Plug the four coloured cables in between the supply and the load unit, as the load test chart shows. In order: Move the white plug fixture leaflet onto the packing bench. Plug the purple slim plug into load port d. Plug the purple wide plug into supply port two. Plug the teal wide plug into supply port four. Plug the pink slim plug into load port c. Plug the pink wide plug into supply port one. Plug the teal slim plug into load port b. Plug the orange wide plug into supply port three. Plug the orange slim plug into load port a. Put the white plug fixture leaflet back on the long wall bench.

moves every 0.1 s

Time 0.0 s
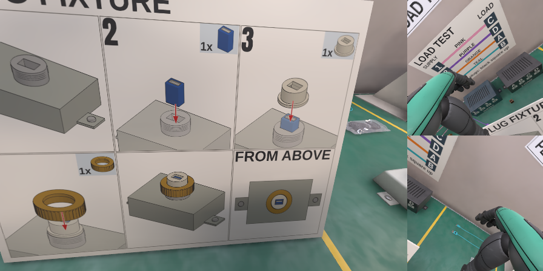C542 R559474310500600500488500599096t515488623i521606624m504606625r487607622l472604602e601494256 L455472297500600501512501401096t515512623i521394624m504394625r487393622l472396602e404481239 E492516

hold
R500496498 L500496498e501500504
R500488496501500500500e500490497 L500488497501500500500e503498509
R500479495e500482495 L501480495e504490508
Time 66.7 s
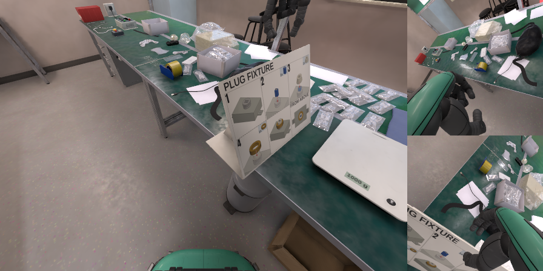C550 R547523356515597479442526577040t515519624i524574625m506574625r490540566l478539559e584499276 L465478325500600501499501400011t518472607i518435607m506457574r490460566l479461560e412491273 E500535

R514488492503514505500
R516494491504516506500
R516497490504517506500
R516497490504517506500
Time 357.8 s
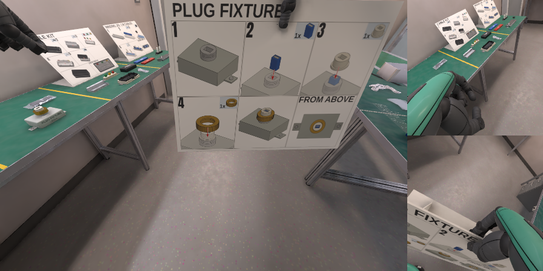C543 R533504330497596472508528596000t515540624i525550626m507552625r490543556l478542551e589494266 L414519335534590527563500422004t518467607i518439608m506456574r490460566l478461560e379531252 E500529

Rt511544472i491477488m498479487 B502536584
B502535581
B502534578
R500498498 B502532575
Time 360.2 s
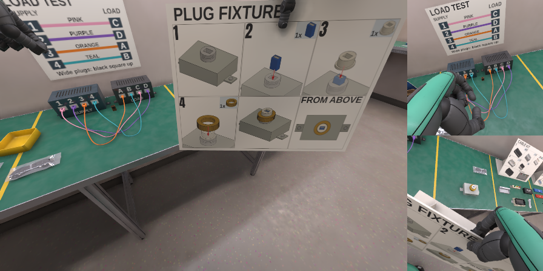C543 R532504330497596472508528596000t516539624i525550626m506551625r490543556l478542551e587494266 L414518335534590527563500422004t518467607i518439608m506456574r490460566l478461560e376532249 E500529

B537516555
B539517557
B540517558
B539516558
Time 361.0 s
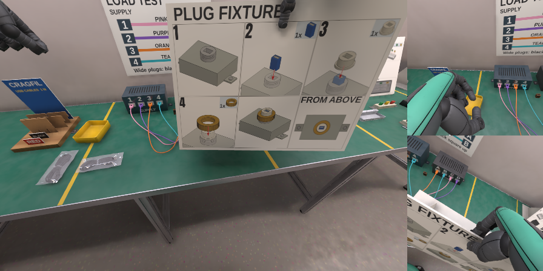C543 R532504330497596472508528596000t516539624i525550626m506551625r490543556l478542551e587494266 L414519335534590527563500422004t518467607i518439608m506456574r490460566l478461560e377531249 E500529

B528512542
B525510536
B520508530
B515506523
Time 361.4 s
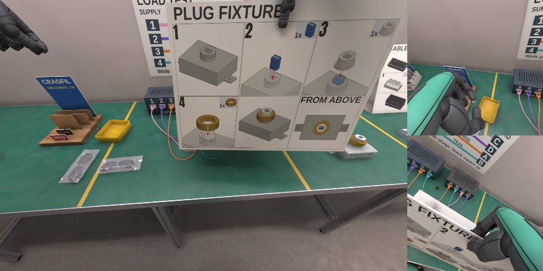C543 R532504330497596472508528596000t516539624i525550626m506551625r490543556l478542551e586494267 L414519335534590527563500422004t518467607i518439608m506456574r490460566l478461560e376531249 E500529

B510504515
hold
hold
hold
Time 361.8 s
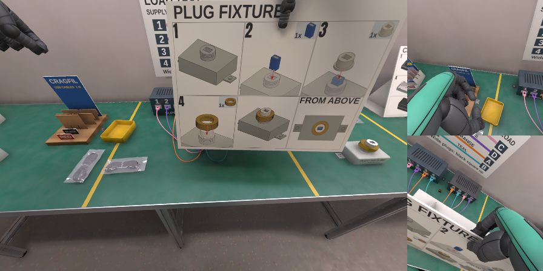C543 R532504330497596472508528596000t516539624i525550626m506551624r490543556l478542551e585494269 L414518335534590527563500422004t518467607i518439608m506456574r490460566l478461560e375531249 E500529

hold
hold
hold
hold
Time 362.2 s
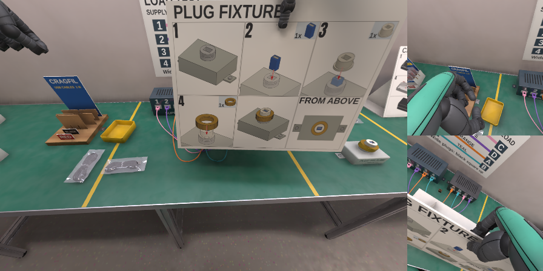C543 R532504330497596472508528596000t516539624i525550626m506551625r490543556l478542551e585494269 L414519335534590527563500422004t518467607i518439608m506456574r490460566l478461560e375531249 E500529

hold
R498502501
R494508504
R488515509500499500500
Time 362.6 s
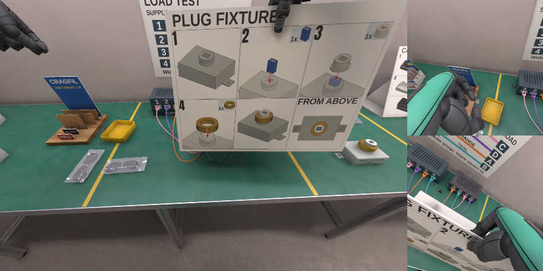C543 R531506331497596472508528596000t516539624i525550626m506551624r490543556l478542551e585495270 L414518335534590527563500422004t518467607i518439608m506456574r490460566l478461560e375531249 E500529

R484520512
R483524513500499500500
R484526512
R488528509
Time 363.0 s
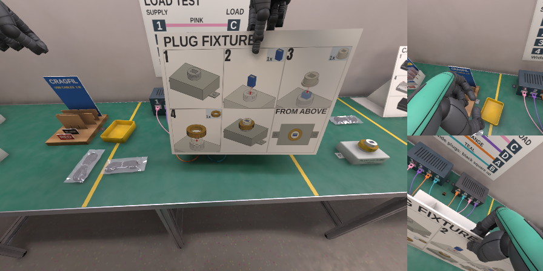C543 R524517337498596472507528596000t516539624i525550626m506551624r490543556l478542551e582498274 L414518335534590527563500422004t518467607i518439608m506456574r490460566l478461560e375531249 E500529

R492530505t509544471m499482488e503510504
R496529502e507509501
R499526500
R501520501
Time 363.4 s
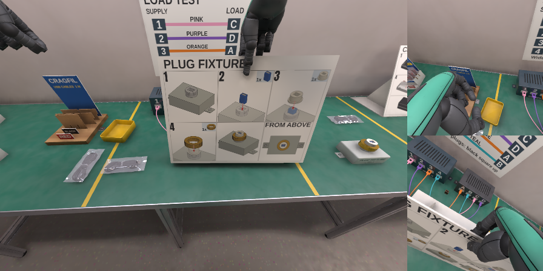C543 R522529338498596472507528596000t515540624i525550626m506551625r490543556l478542551e584502275 L414518334534590527563500422004t518467607i518439608m506456574r490460566l478461560e375531249 E500529

R501515503
R500510508
R500508512
R501506515
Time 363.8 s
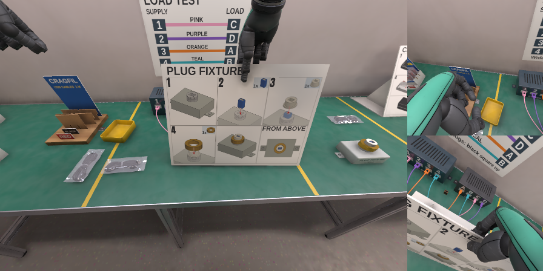C543 R523533342497596472507528596000t515540624i524550626m506552625r490543556l478542551e584505277 L414518334534590527563500422004t518467607i518439608m506456574r490460566l478461560e375531249 E500529

R502507516
R501507515
R501507512
R501506509
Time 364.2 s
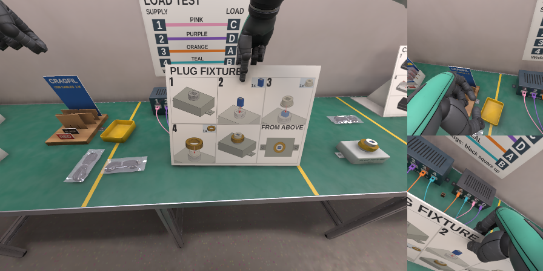C543 R523536348497596472507528596000t515540624i524550626m506552625r490543556l478542551e581506279 L414518335534590527563500422004t518467607i518439608m506456574r490460566l478461560e375531249 E500529

R500505506
hold
hold
hold
hold
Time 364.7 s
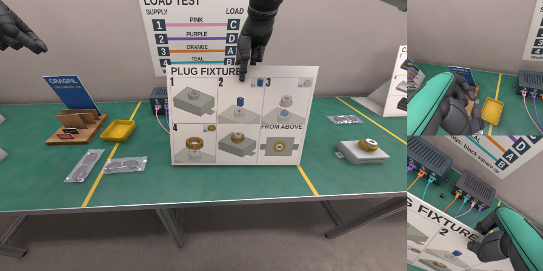C543 R523536349497596472507528596000t515540624i524550626m506552625r490543556l478542551e580507280 L414518335534590527563500422004t518467607i518439608m506456574r490460566l478461560e375531249 E500529

R499503500501499499500t505525489i496488494m500490494
Rt501500500i501500500m500499500
R499503499t500499500i500501500m499501500
R499503499500500500500t500498500i499501500m498501500
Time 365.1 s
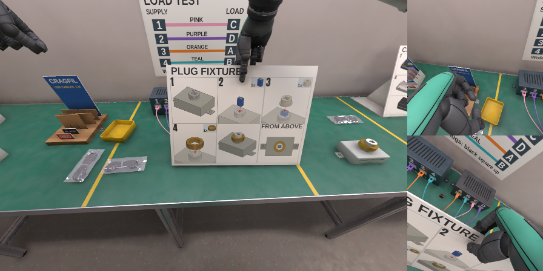C543 R523537349498596473507527596000t515537624i525552626m506553625r490543556l478542551e580507280 L414518334534590527563500422004t518467607i518439608m506456574r490460566l478461560e375531249 E500529

Rt500499500i499502500m499502500
Rt500499500i500503500m500503500
Rt501493500i500514501m500508500r500498504l500499503
Rt501485500i501517501m501513500
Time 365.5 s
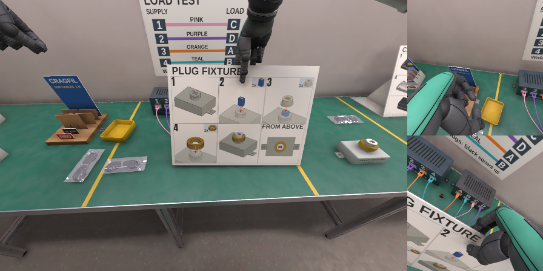C543 R523537349498596473507527596007t514534625i525556626m505557625r490543556l478541551e580507280 L414518334534590527563500422004t518467607i518439608m506456574r490460566l478461560e375531249 E500529

Rt501480499i500517500m501517500r500498509l501498506
Rt500488500i499512499r500499508
Rt500496500m500508500r499500508l500500503
Ri499503499r499500507l500500502
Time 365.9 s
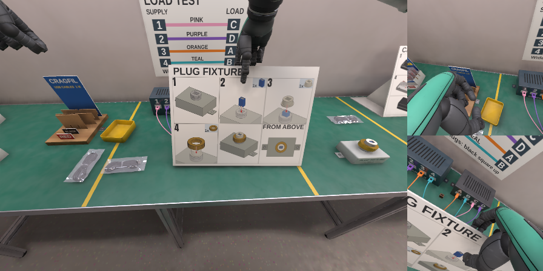C543 R523536349498596473507527596041t515518624i524574626m506574625r490541565l478540557e580507280 L414518335534590527563500422004t518467607i518439608m506456574r490460566l478461560e375531249 E500529

Rr500500507l500500502
Rl501499502
R499500499r500500504
R499497501
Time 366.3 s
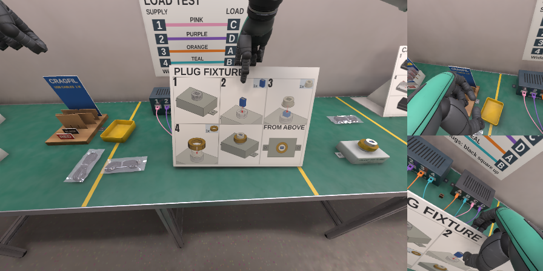C543 R523536349498596473507527596040t515519625i524574625m506575625r490540570l479539559e580507280 L414518335534590527563500422004t518467607i518439608m506456574r490460566l478461560e375531249 E500529

R500490503
R501480505r500501499e490489500
R500473506r500501497
R500471507r500501496
